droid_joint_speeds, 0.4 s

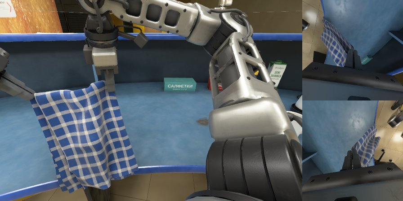R joints 145 58 -115 110 -73 102 -5, 397 -303 267, 21 -18 -96, -74 61 -28, 4. L joints 108 -6 -82 44 -65 78 -82, 527 -146 266, 6 -55 -83, 69 -58 43, 2. Torso joints 256. Camera 93 -74 408, 52 -72 -46, -81 -58 0

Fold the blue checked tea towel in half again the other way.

[-0.04, 0.02, -0.04, -0.05, -0.38, -0.09, -0.13, 0.94, -0.05, -0.13, 0.00, -0.18, -0.14, -0.35, -0.18, 1.00, 0.000]
